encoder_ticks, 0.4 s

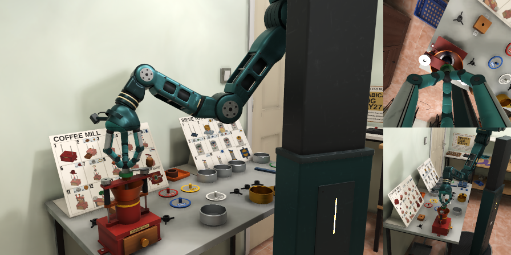R joints -89 31 88 16 -82 158, 57 515 240, 0 0 -100, 41 -91 0, 13, tips 0 -15 151, 13 7 151, -12 7 152. Torso joints 795. Base. Camera -766 576 481, 94 -29 -18, -30 -95 -2
1033,2397,3055,2228,1114,3848,13,0,-15,151,13,7,151,-12,7,152,795,0,0,2048

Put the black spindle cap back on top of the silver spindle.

1032,2398,3056,2228,1111,3849,15,0,-17,151,14,8,151,-14,8,152,795,0,0,2048
